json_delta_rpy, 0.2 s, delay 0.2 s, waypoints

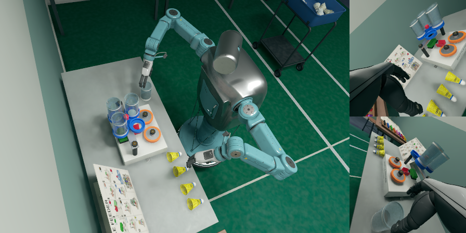R 464 -252 186, 0 0 -100, 69 72 0, 85, tips 15 -3 124, 21 97 125, 4 97 125. L 438 369 302, 0 0 -100, -97 26 0, 71, tips 15 -3 125, 21 -90 126, 4 -90 125. Base. Camera 821 618 1330, -31 -43 -85, -91 40 13

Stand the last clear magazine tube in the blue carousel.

{"right": {"position": {"x": -3.4, "y": -2.9, "z": -28.0}, "rotation": {"roll": 0.0, "pitch": 0.0, "yaw": -1.0}, "grip": 0.88, "thumb": {"thumb_x": 0.1, "thumb_y": 0.1, "thumb_z": 0.0}}, "left": {"position": {"x": 0.4, "y": -0.3, "z": 0.1}, "rotation": {"roll": -0.1, "pitch": -0.1, "yaw": -0.2}, "thumb": {"thumb_x": -0.1, "thumb_y": -0.1, "thumb_z": 0.0}, "index": {"index_x": 0.0, "index_y": -0.5, "index_z": 0.0}, "middle": {"middle_x": 0.0, "middle_y": 0.0, "middle_z": -0.1}}, "base": {"forward": 0.4, "left": -0.5, "turn_left": 0.0}}
